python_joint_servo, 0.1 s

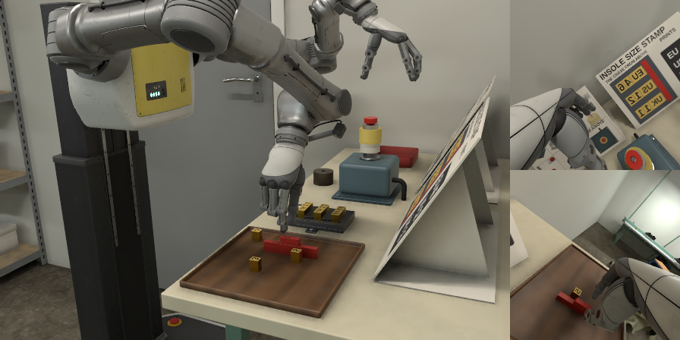R joints 92 37 -106 98 -95 94 -13, 519 -159 71, 0 0 -100, 2 -100 0, 10, tips 16 32 134, 16 69 136, 7 47 80, -11 44 71. L joints 49 64 -26 131 59 -99 61, 592 284 304, 0 0 -100, -100 0 0, 104, tips 9 10 133, 25 -112 135, 6 -113 135, -11 -113 131. Torso joints 693. Base. Camera 902 -974 435, -46 84 -28, 88 47 -4
right.servo_j([1.609, 0.650, -1.844, 1.712, -1.656, 1.641, -0.219])
right.gripper.move(0.010)
right.move_thumb(0.016, 0.032, 0.134)
right.move_index(0.016, 0.069, 0.136)
right.move_middle(0.007, 0.047, 0.080)
right.move_ring(-0.011, 0.044, 0.071)
left.servo_j([0.850, 1.119, -0.447, 2.291, 1.037, -1.728, 1.067])
left.gripper.move(0.104)
left.move_thumb(0.009, 0.010, 0.133)
left.move_index(0.025, -0.112, 0.135)
left.move_middle(0.006, -0.113, 0.135)
left.move_ring(-0.011, -0.113, 0.131)
torso.move(0.693)
base.move(0.000, 0.000, 0.000)

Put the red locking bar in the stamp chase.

right.servo_j([1.598, 0.648, -1.849, 1.699, -1.666, 1.633, -0.225])
right.gripper.move(0.009)
right.move_thumb(0.016, 0.033, 0.134)
right.move_index(0.016, 0.068, 0.136)
right.move_middle(0.007, 0.046, 0.080)
